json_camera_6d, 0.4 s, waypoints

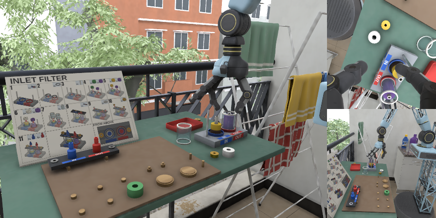R 228 -11 857, -1 96 27, -85 -15 51, 52, tips 0 -39 176, 30 125 157, 0 37 178, -30 124 157. Base. Camera 386, 2 -96 -27
{"arm": {"position": [0.228, -0.011, 0.857], "rotation": [-0.528, 0.222, -0.819, -0.849, -0.148, 0.507], "gripper": 0.052, "thumb": [0.000, -0.039, 0.176], "index": [0.030, 0.125, 0.157], "middle": [0.000, 0.037, 0.178], "ring": [-0.030, 0.124, 0.157]}, "base": [0.000, 0.000, 0.000]}

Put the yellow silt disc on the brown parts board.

{"arm": {"position": [0.217, -0.021, 0.928], "rotation": [-0.736, 0.172, -0.654, -0.677, -0.201, 0.708], "gripper": 0.052, "thumb": [0.000, -0.038, 0.176], "index": [0.030, 0.124, 0.157], "middle": [0.000, 0.037, 0.178], "ring": [-0.030, 0.124, 0.158]}, "base": [0.000, 0.000, 0.000]}
